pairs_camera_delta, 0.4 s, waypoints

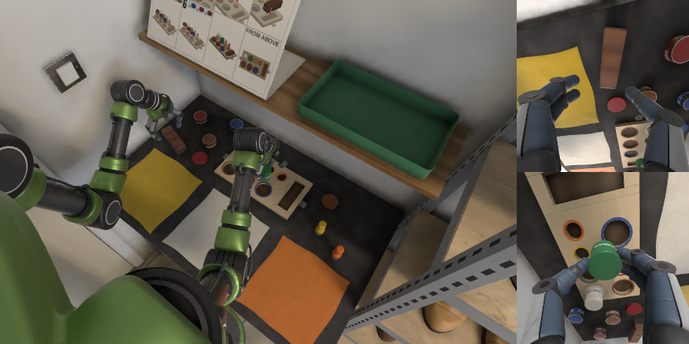R 23 -9 1062, -1 53 85, -67 62 -40, 36, tips 0 -26 145, 12 27 147, -12 27 146. L -325 -151 1123, -1 52 85, 79 -51 33, 66, tips 0 42 145, 12 -41 147, -12 -41 147. Base. Camera 991, 1 -52 -85

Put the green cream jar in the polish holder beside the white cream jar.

R: position x=-27 y=-59 z=+55 rotation rx=+0.6 ry=-3.0 rz=-5.1 grip=-14 thumb thumb_x=+0 thumb_y=+15 thumb_z=-5 index index_x=+0 index_y=-14 index_z=-4 middle middle_x=+0 middle_y=-12 middle_z=-3 | L: position x=+0 y=+0 z=+0 grip=+1 thumb thumb_x=+0 thumb_y=+0 thumb_z=+0 index index_x=+0 index_y=+0 index_z=+0 middle middle_x=+0 middle_y=+0 middle_z=+0 | base forward=-1 left=-1 turn_left=-0.1
